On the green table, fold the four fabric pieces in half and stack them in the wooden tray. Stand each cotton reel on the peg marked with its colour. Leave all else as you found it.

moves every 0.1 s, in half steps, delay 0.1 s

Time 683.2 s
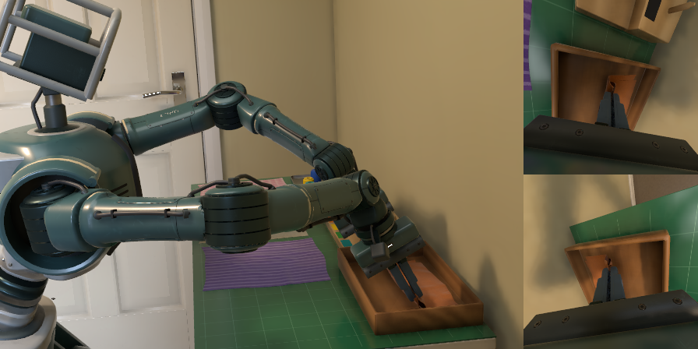C515 R559637546544590505411544491002e490577484 L555637596544590505589456509003e481566645

R482516498498500504500 L480514499500500506500
R482516498500502506500 L482516498
R483516496 L483514496498500504500
R490508498500500503500 L489508500
hold
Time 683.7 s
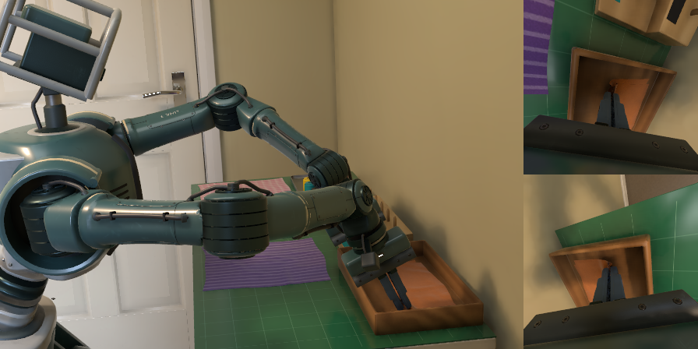C515 R555641545540591505409541492002e489578483 L550641595540591504591459509003e481566647

R500500500
hold
R499500499500500500520 L500500500500500500520
hold
R497498500 L497500500
R496498501 L496500498
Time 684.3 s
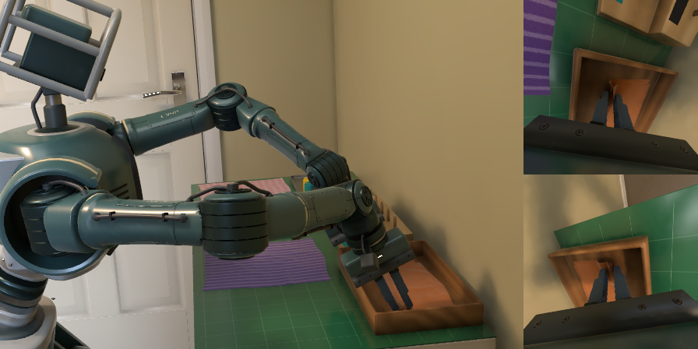C515 R555641545540591505409540492021e489578483 L550641595540591504591459509021e481566647

R494498500 L494498500
R494496500 L494494500
R493492498 L493492498501500501500
R492488500499500501500 L490488498500500503500
R490486498498500504500 L490484498500500503500e494484503
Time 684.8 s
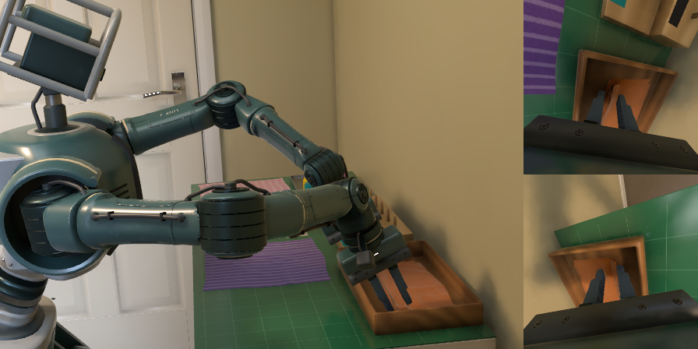C515 R553639545540592504409540492022e488577482 L548639595540592504591460509023e480565648

R489482500 L490482498498500504500e496482498
R489478500501500504500 L489480497500500506500e496486501
R487476498500500506500 L487476498500500506500
R487472498498500507500 L486472499500500506500
R485468498498500507500 L485466498498500507500
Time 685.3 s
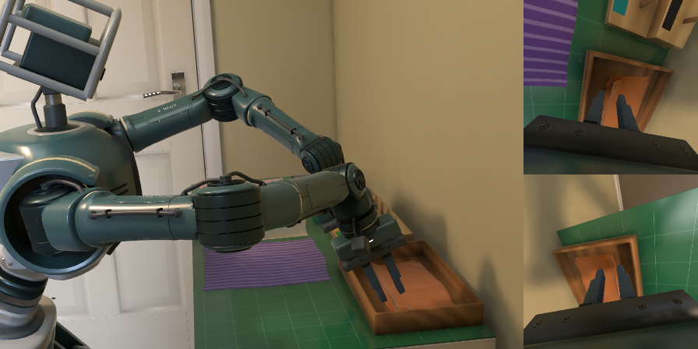C515 R549633544535593504407536491022e488574481 L544633595535593504593464509023e479561649

R485460498500500508500 L485460498498500510500
R482456498500500511500 L485456498500500511500
R483456496498500510500 L485456498498500510500
R489472500498500507500 L490472498498500507500
hold
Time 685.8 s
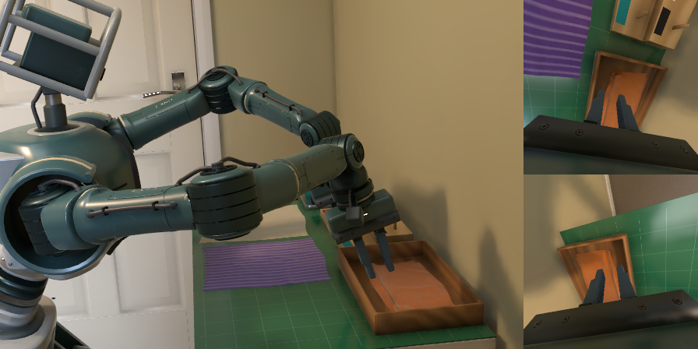C515 R545622544528596503404528491022e487569481 L540622594527596503596472509023e477557650

hold
hold
R466504531500500506522e505490514 L466502534501500504522e483486537
R435508562498500510500e511486530 L433506567498500510500e466482575
R425506575497500511500e515490540 L425506577497500511500e460488586
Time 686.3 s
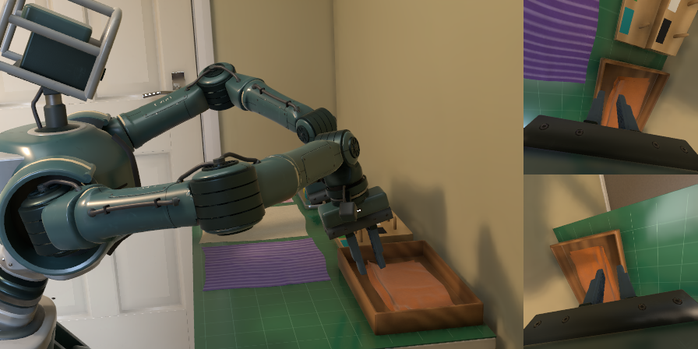C515 R540623549525597503404525491027e487568482 L536623599525597503596475509023e476556653

R428508569498502513500e517494542 L429510573498502513500e458494579
R429510565500502511500e515494543 L431510569500502511500
R432510562500500511500 L432510568500500511500
R437510558500500511500 L435510565500500511500
R441512557498500510500 L439512561500500511500
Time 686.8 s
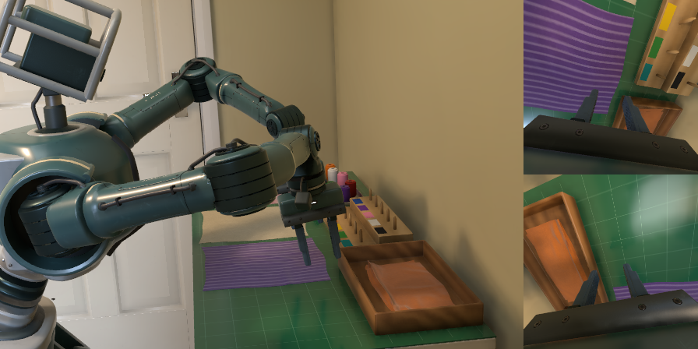C515 R519626569513599501401513492044e492566496 L515625621514599501599486508045e462555678

R444514554500500508500 L444514557500500511500
R448514550500502508500 L448514553498502510500e457508545
R450514546500502508500 L451514547500502508500
R454514542500500508500 L456514543500500508500
R460516539501500507500 L460516539500500508500
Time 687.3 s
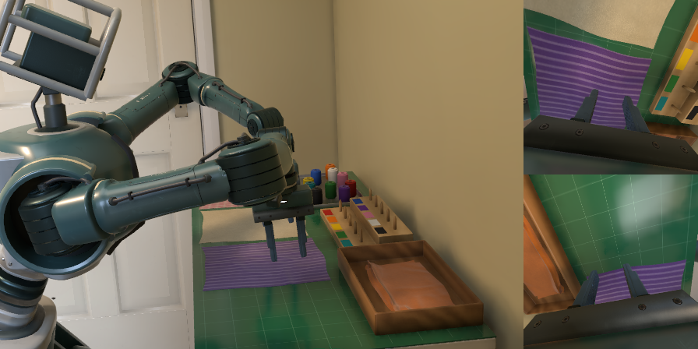C515 R505630583505600500400505492044e495567509 L501629636506600500600494508045e450559691

R466514534500500506500 L465514535500500506500
R469514528500500506500 L469514531500500506500
R473516524 L473516527
R478518520500500503500 L479518522500500503500
R482516516500500503500 L482516516500500503500
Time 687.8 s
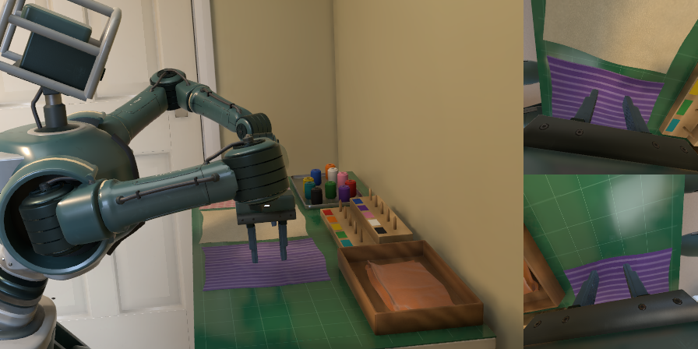C515 R497634591501600500400501492044e497570517 L493634644501600500600499508045e442563698

R488516511 L488516511500500503500
R494518505 L493518507
R497520503 L498520504
R500520503 L500522500e506502497
R500524500499500501500 L500524500e507500496
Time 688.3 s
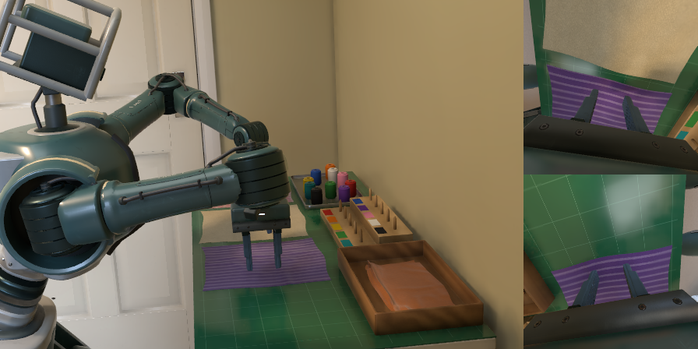C515 R496639593501600500400501493044e497573519 L492639646500600500600500508045e441565699

R501526499 L500524500
R500522500 L500522500
R500518500 L500518500e504516502
R500516500 L500514500e503520503
R500512500 L500512500e501514501
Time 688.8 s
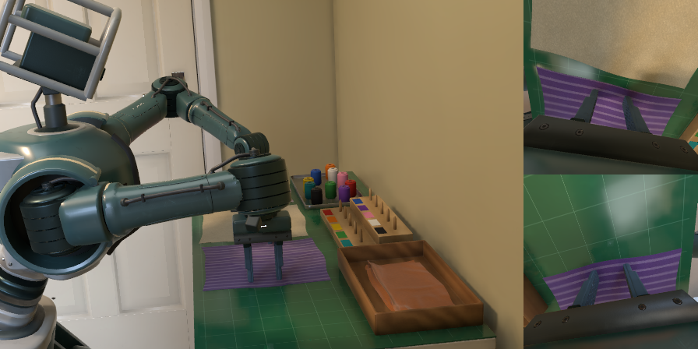C515 R496645593500600500400500493044e497576519 L492645646500600500600500508045e443568699

R500508500 L500508500e500512503
R500504500 L500506500e501508501
R500504500 Le501498499
hold
hold
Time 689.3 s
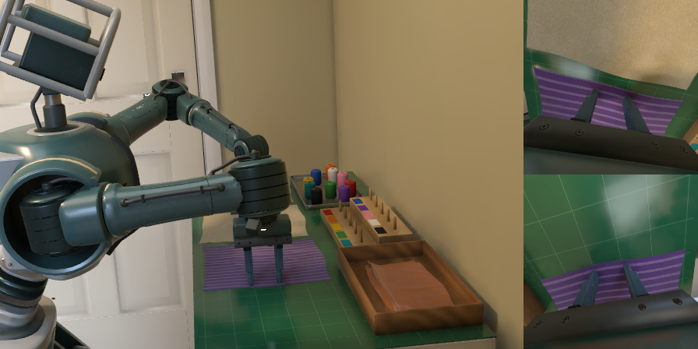C515 R496646593500600500400500493044e497576520 L492645646501600500600499508044e443569699

hold
R500504500500500500492 L500506500501500501492
hold
R500504500500500500492 L499506501499500501500
R500504500500500500492 L499506501499500501492
hold
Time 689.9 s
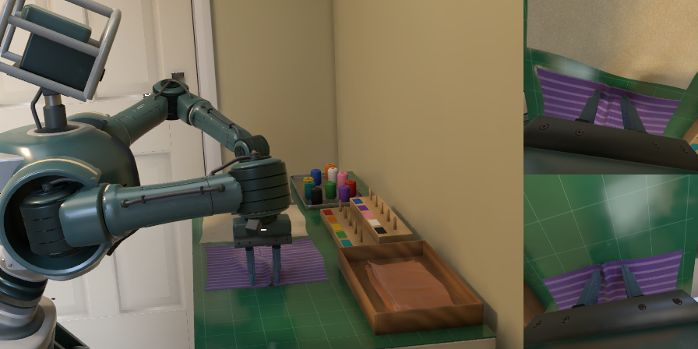C515 R496646593500600500400500493032e497576520 L492645646500600500600500508032e443569699

R501504499500500500492 L499506501500500500492
hold
R500504500500500500492 L499506501500500503492
hold
R500504500500500500494 L500506500500502500494
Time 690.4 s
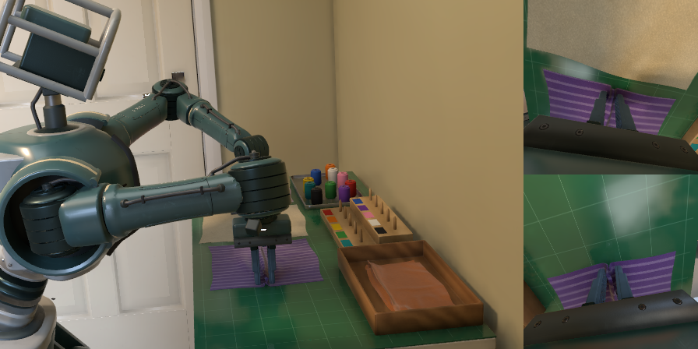C515 R496646593500600500400500493013e497576519 L492645646500600500600500508014e443569699

hold
R501504499500500500497 L497506500499500501497
hold
hold
L499506501501500501500
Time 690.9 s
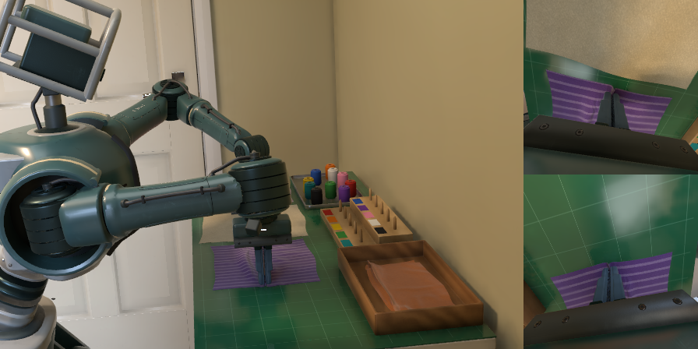C515 R496646593500600500400500493002e497576519 L492645646501600500600499507002e443569699

R500504500500500500497 L499506501501500501497
hold
hold
R500486500 L499488501
R500466500 L499468501
R501456499 L500456500
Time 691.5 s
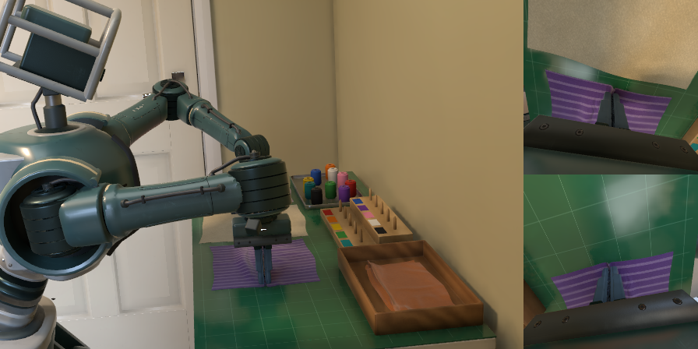C515 R496644593500600500400500493002e497575519 L492643646500600500600500507002e442568699

R501456499 L500456500
R500458500 L500458500
R500458500e496474498 L500458500
R500456500e494470500 L500458500
R500458500 L500458500
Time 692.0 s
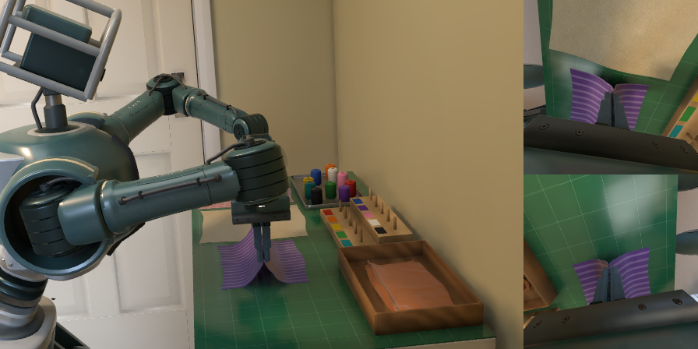C515 R496633593500600500400500493002e496569518 L492632646500600500600500507002e440565699

R500460500 L500458500
R500458500 L501458499
R502456496 L503456497
R505452493 L505454493499500499500
R509450486500500497500 L509450486500500497500e503474489
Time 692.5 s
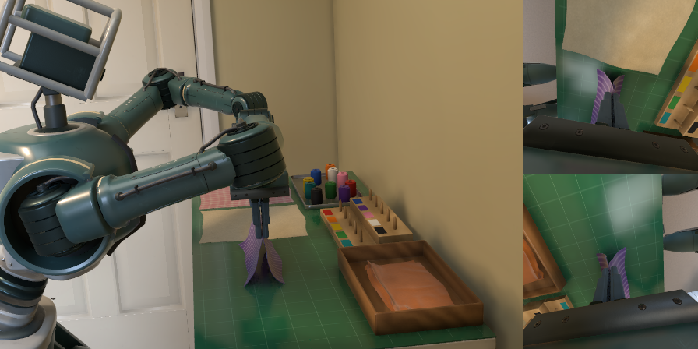C515 R496619592500600500400500493002e495562517 L492619645500600500600500507002e439561699

R512450481500500494500 L514450482502500496500e509468483
R517452477500500494500 L515452478502500496500
R517456474500500494500 L518456475500500494500
R518466472500500494500 L521466473500500494500
R520476471500500494500 L521476470500500494500
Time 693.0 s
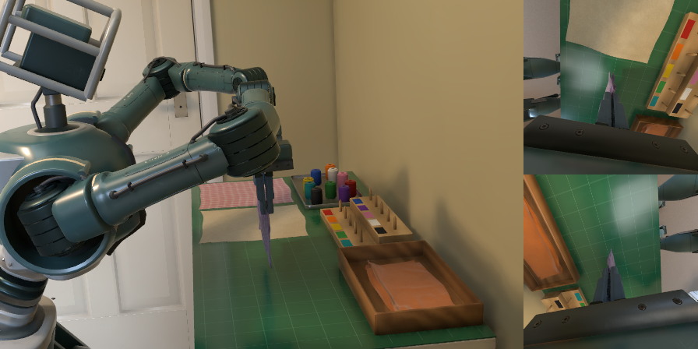C515 R500606586505600501400505493002e492556510 L496606639505600500600495507002e443553694

R524484467500500494500 L523484468502500493500
R527490464500500494500 L527492464502500493500
R532494457500500492500 L532494457500498492500
R539496451500500492500 L536494451500498492500e533480465
R542496445500498492500 L541496447500500492500e536478456
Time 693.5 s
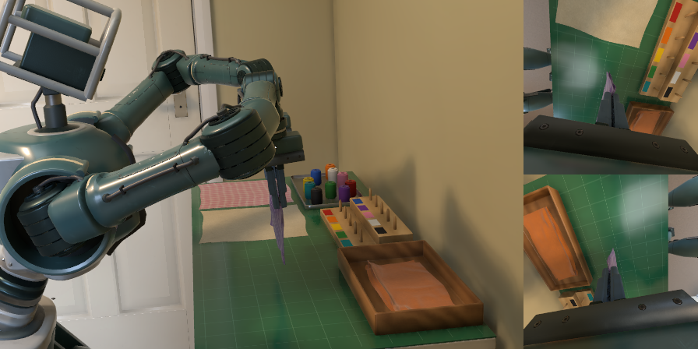C515 R507603576511599501401511493002e490556500 L503602629511599501599489508002e451549686

R545496442499498490500 L543496444502500490500
R548496443500500489500 L546496441500498489500
R551496443502500490500 L548496443500498489500
R552496444502498490500 L550496446500500489500
R555496447500498489500e483504461 L552496447500500489500e533492448
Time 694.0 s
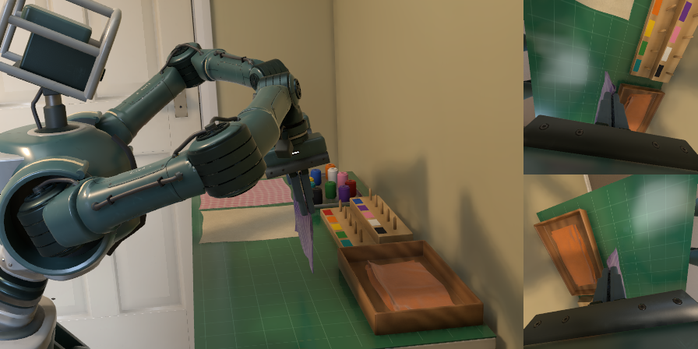C515 R520602560520598503402520492002e486559486 L515601613520598502598480509002e462546671

R553498454499500490500 L550498454500498489500e528492450
R551498461500500489500 L550498462502498490500e525498456
R549498471502500490500 L548500472502500490500e521502464
R548498478502500490500 L546498479500500489500e517502471
R547498486500500489500 L547500489500500489500
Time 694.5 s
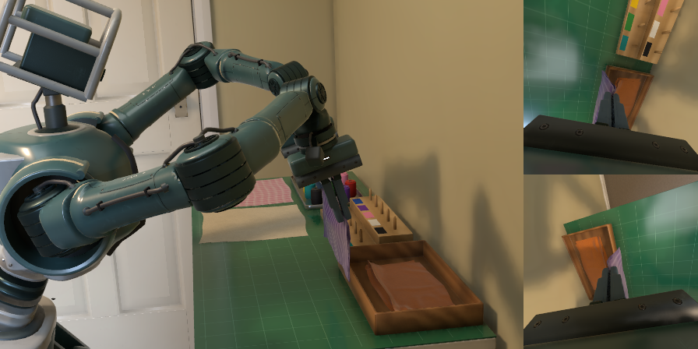C515 R534601549529596503405529491002e484561481 L529601602529596503595471509002e468545659

R548500494500500489500 L547500495502500490500
R550502498500500489500 L550500498502500490500
R551500497500500489500 L551500499502500487500
R554500497500500489500 L552502498502500487500
R555502498502500487500 L554502499502500487500e512506475
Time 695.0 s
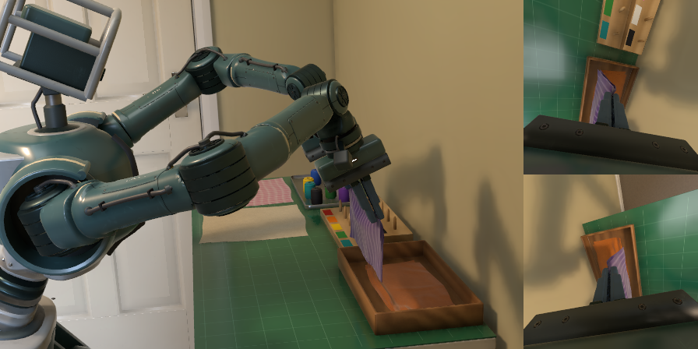C515 R546601547538593504408538491002e485562483 L541601600537593504592463509002e471548655

R554502499502500487500 L555502501500500489500
R554500499500500489500 L555500501500500489500
R552502501502500490500 L551502502500500489500
R550504501502500490500 L548504502503500489500
R545504502502500490500 L547502503502500490500
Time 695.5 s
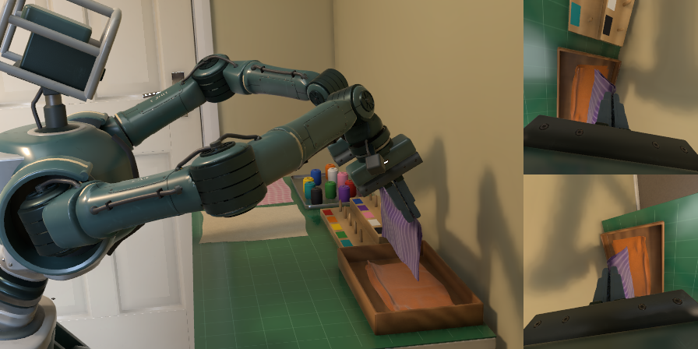C515 R563602546547588505412548492002e489565488 L557601600547588505588452509002e476552647

R540502502500500492500 L542504502500500492500
R535504503500500494500 L535504503502500493500
R530506503500500494500 L530506503
R525506501 L525508504500500497500
R523508501500500497500 L522510504500500497500
